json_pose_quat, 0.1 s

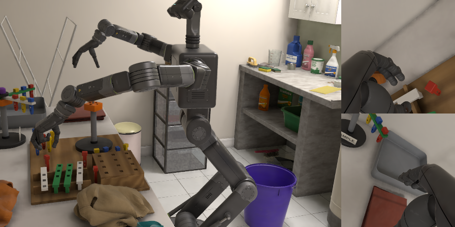R 498 -315 1126, 0 0 -100, 100 0 0, 96, tips 15 -12 123, 21 106 124, 4 106 125, -13 107 122, -28 104 102. L 600 325 943, 1 -3 -100, -98 -19 0, 36, tips 15 -21 124, 24 -72 126, 6 -72 125, -10 -40 66, -22 -39 59. Base. Camera 324 1787 1542, -12 -94 -30, -99 12 4
{"right": {"position": [0.498, -0.315, 1.126], "rotation": [0.001, -0.707, -0.707, 0.000], "gripper": 0.096, "thumb": [0.015, -0.012, 0.123], "index": [0.021, 0.106, 0.124], "middle": [0.004, 0.106, 0.125], "ring": [-0.013, 0.107, 0.122], "little": [-0.028, 0.104, 0.102]}, "left": {"position": [0.600, 0.325, 0.943], "rotation": [0.011, 0.772, -0.635, 0.014], "gripper": 0.036, "thumb": [0.015, -0.021, 0.124], "index": [0.024, -0.072, 0.126], "middle": [0.006, -0.072, 0.125], "ring": [-0.010, -0.040, 0.066], "little": [-0.022, -0.039, 0.059]}, "base": [0.000, 0.000, 0.000]}

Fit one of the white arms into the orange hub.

{"left": {"position": [0.614, 0.341, 0.912], "rotation": [0.005, 0.772, -0.635, 0.001], "thumb": [0.015, -0.022, 0.125], "middle": [0.006, -0.072, 0.126]}}
